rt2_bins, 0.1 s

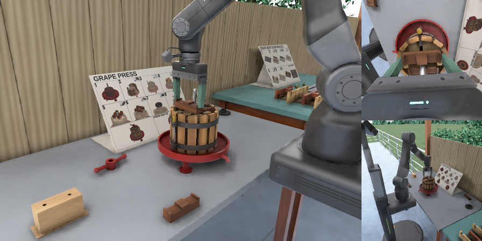R 458 143 215, 0 0 -100, 100 0 0, 97. Base. Camera -105 741 440, 67 -67 -34, -70 -71 2

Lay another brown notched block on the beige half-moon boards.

0 128 128 126 128 128 128 52 128 128 128
